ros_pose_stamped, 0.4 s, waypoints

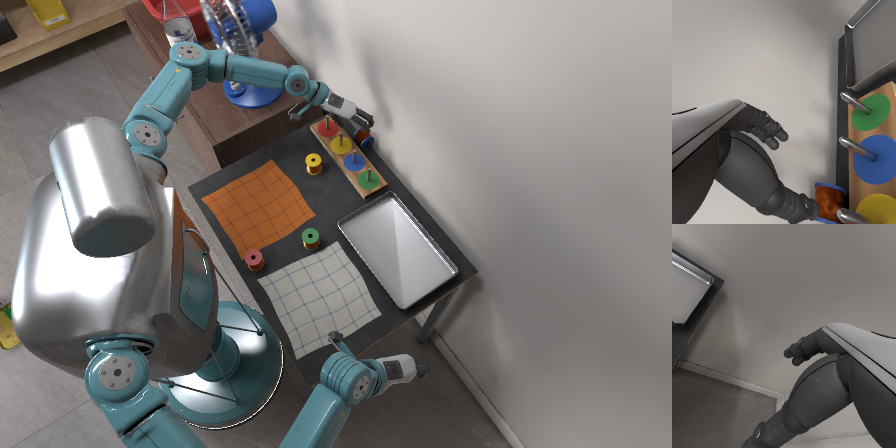R 542 -256 211, 0 0 -100, 99 10 0, 96, tips 15 -12 123, 21 106 124, 4 106 125. L 563 472 130, 38 7 -92, -82 49 -30, 74, tips 15 -2 125, 22 -91 125, 4 -91 126. Base. Camera 419 -421 1250, 4 46 -89, 99 -12 -2
right_pose: {position: {x: 0.5424, y: -0.2562, z: 0.2110}, orientation: {x: 0.670, y: 0.742, z: 0.000, w: 0.001}}
right_gripper: {position: 0.0960}
right_thumb: {thumb_x: 0.0150, thumb_y: -0.0120, thumb_z: 0.1231}
right_index: {index_x: 0.0212, index_y: 0.1056, index_z: 0.1243}
right_middle: {middle_x: 0.0040, middle_y: 0.1063, middle_z: 0.1253}
left_pose: {position: {x: 0.5634, y: 0.4719, z: 0.1303}, orientation: {x: -0.499, y: 0.844, z: -0.069, w: 0.183}}
left_gripper: {position: 0.0745}
left_thumb: {thumb_x: 0.0151, thumb_y: -0.0018, thumb_z: 0.1247}
left_index: {index_x: 0.0215, index_y: -0.0911, index_z: 0.1252}
left_middle: {middle_x: 0.0037, middle_y: -0.0913, middle_z: 0.1255}
base: {forward: 0.0000, left: 0.0000, turn_left: 0.000}

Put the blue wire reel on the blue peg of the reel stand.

left_pose: {position: {x: 0.5828, y: 0.4946, z: 0.1086}, orientation: {x: -0.290, y: 0.926, z: 0.018, w: 0.242}}
left_thumb: {thumb_x: 0.0152, thumb_y: -0.0019, thumb_z: 0.1247}
left_index: {index_x: 0.0215, index_y: -0.0914, index_z: 0.1252}
left_middle: {middle_x: 0.0037, middle_y: -0.0915, middle_z: 0.1255}
base: {forward: 0.0000, left: -0.0001, turn_left: 0.000}
